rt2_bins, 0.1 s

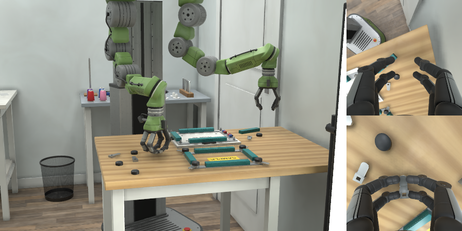R 457 -262 13, 0 0 -100, -26 96 0, 10, tips 18 -15 130, 18 11 130, -18 15 130, -18 -16 130. L 414 392 116, 0 0 -100, 71 71 0, 41, tips 19 29 147, 18 -28 147, -18 -28 146, -18 29 146. Base. Camera 1862 -1165 509, -80 56 -20, 57 82 0

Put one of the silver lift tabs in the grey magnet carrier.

0 126 135 135 128 128 150 255 128 128 128 128 128 128 128 128 128 128 128 128 128 128 128 128 128 128 170 128 128 128 128 128 128 128 128 128 128 128 128 128 128 128
